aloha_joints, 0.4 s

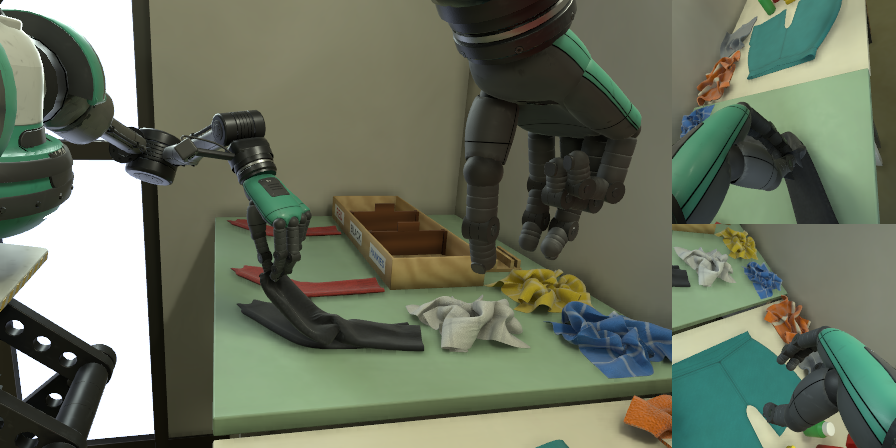R joints -4 103 23 101 112 -61 -12, 503 -380 278, -1 1 -100, 89 45 0, 49, tips 15 15 125, 23 79 126, 6 79 126, -10 40 66, -22 39 59. L joints 48 51 -49 132 61 -71 9, 390 58 103, -1 0 -100, -54 84 0, 0, tips 17 -44 122, 17 -57 125, 5 -53 123, -10 -43 56, -22 -41 51. Torso joints 220. Base. Camera 312 -685 377, 22 94 -26, 98 -21 4
[0.830, 0.887, -0.847, 2.309, 1.061, -1.240, 0.153, 0.00, 0.017, -0.044, 0.122, 0.017, -0.057, 0.125, 0.005, -0.053, 0.123, -0.010, -0.043, 0.056, -0.022, -0.041, 0.051, -0.065, 1.801, 0.397, 1.762, 1.962, -1.063, -0.211, 0.51, 0.015, 0.015, 0.125, 0.023, 0.079, 0.126, 0.006, 0.079, 0.126, -0.010, 0.040, 0.066, -0.022, 0.039, 0.059, 0.220, 0.000, 0.000, 0.000]

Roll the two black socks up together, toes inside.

[0.739, 0.994, -0.832, 2.321, 1.068, -1.134, 0.089, 0.00, 0.020, -0.072, 0.106, 0.020, -0.038, 0.117, 0.005, -0.040, 0.116, -0.010, -0.043, 0.056, -0.021, -0.041, 0.052, -0.065, 1.802, 0.397, 1.762, 1.961, -1.062, -0.210, 0.51, 0.015, 0.015, 0.125, 0.023, 0.079, 0.125, 0.006, 0.079, 0.125, -0.010, 0.040, 0.066, -0.021, 0.038, 0.059, 0.220, 0.000, 0.000, 0.000]
